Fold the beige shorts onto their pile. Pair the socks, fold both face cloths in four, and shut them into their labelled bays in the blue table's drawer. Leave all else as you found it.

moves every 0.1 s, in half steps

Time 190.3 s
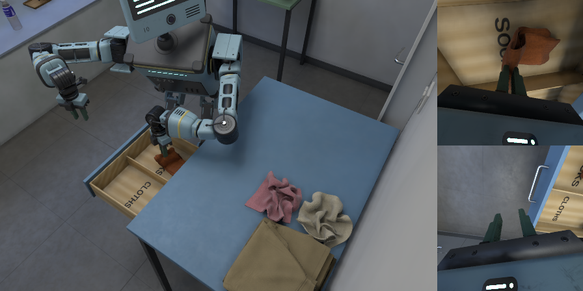C551 R343757502500600500598500480035e298719562 L426808489505598482560483422007e498748473

L481526515507510492500e468506504
L480526513505508493500
L479524511505508493500
L480524513507510492500
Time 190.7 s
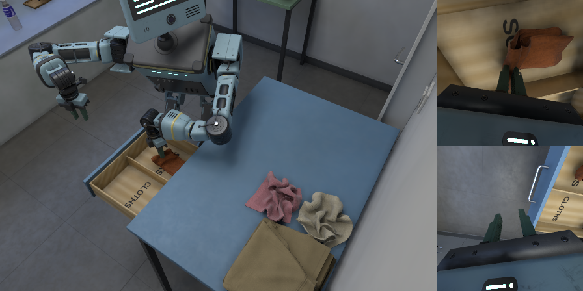C551 R343757502500600500598500480035e298719562 L422814492509599486554483417007e491751475

L483522511507510492500
L485518510506508494500
L489514508504506495500
L492512507503504496500
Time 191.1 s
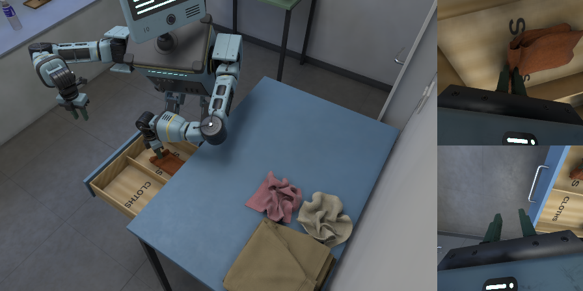C551 R343757502500600500598500480035e298719562 L419817494513599489548484414007e485753476

L496506505
L498502501500502500500
hold
hold
hold
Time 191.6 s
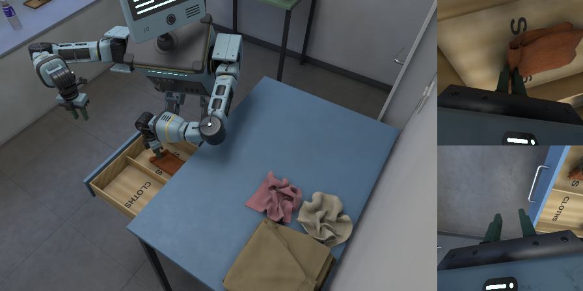C551 R343757502500600500598500480035e298719562 L419818494514599489547484413007e484753477

L500500500500500500523
hold
hold
hold
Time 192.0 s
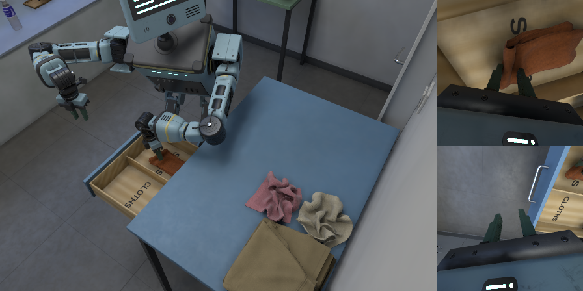C551 R343757502500600500598500480035e298719562 L419818494514599489547484413030e484753477

hold
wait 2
L497500506503500501500
L492498514505500504500
L487498518507500508500
